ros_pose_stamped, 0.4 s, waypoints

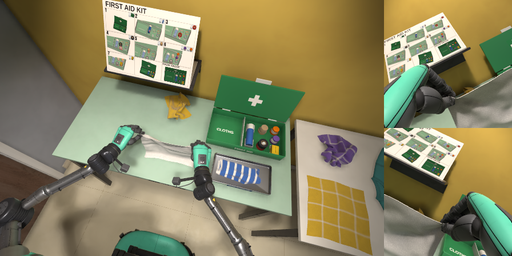R 613 -113 236, 59 31 -74, 77 6 64, 0, tips 14 43 124, 22 51 126, 4 49 126, -13 47 121, -28 49 109. L 612 128 240, 60 -31 -74, -76 5 -64, 0, tips 14 -40 125, 21 -51 126, 4 -48 127, -13 -47 122, -28 -49 109. Base. Camera 271 -148 1019, 48 7 -87, 23 -97 5
right_pose: {position: {x: 0.6132, y: -0.1134, z: 0.2356}, orientation: {x: 0.602, y: 0.714, z: 0.332, w: 0.135}}
right_gripper: {position: 0.0000}
right_thumb: {thumb_x: 0.0144, thumb_y: 0.0431, thumb_z: 0.1243}
right_index: {index_x: 0.0216, index_y: 0.0512, index_z: 0.1259}
right_middle: {middle_x: 0.0041, middle_y: 0.0488, middle_z: 0.1263}
right_ring: {ring_x: -0.0126, ring_y: 0.0471, ring_z: 0.1214}
right_little: {little_x: -0.0276, little_y: 0.0492, little_z: 0.1094}
left_pose: {position: {x: 0.6125, y: 0.1276, z: 0.2401}, orientation: {x: -0.602, y: 0.712, z: -0.335, w: 0.138}}
left_gripper: {position: 0.0000}
left_thumb: {thumb_x: 0.0138, thumb_y: -0.0404, thumb_z: 0.1250}
left_index: {index_x: 0.0207, index_y: -0.0505, index_z: 0.1257}
left_middle: {middle_x: 0.0043, middle_y: -0.0485, middle_z: 0.1266}
left_ring: {ring_x: -0.0128, ring_y: -0.0471, ring_z: 0.1217}
left_little: {little_x: -0.0280, little_y: -0.0492, little_z: 0.1094}
base: {forward: 0.0000, left: 0.0000, turn_left: 0.000}

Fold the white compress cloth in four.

right_pose: {position: {x: 0.6407, y: -0.1138, z: 0.2095}, orientation: {x: 0.596, y: 0.711, z: 0.342, w: 0.148}}
right_gripper: {position: 0.0001}
right_thumb: {thumb_x: 0.0160, thumb_y: 0.0556, thumb_z: 0.1198}
right_index: {index_x: 0.0204, index_y: 0.0405, index_z: 0.1220}
right_middle: {middle_x: 0.0041, middle_y: 0.0430, middle_z: 0.1233}
right_ring: {ring_x: -0.0126, ring_y: 0.0473, ring_z: 0.1211}
right_little: {little_x: -0.0277, little_y: 0.0494, little_z: 0.1093}
left_pose: {position: {x: 0.6405, y: 0.1274, z: 0.2126}, orientation: {x: -0.603, y: 0.712, z: -0.334, w: 0.137}}
left_thumb: {thumb_x: 0.0167, thumb_y: -0.0552, thumb_z: 0.1200}
left_index: {index_x: 0.0197, index_y: -0.0400, index_z: 0.1221}
left_middle: {middle_x: 0.0049, middle_y: -0.0423, middle_z: 0.1231}
left_ring: {ring_x: -0.0127, ring_y: -0.0476, ring_z: 0.1217}
left_little: {little_x: -0.0279, little_y: -0.0491, little_z: 0.1094}
base: {forward: 0.0001, left: 0.0000, turn_left: 0.000}
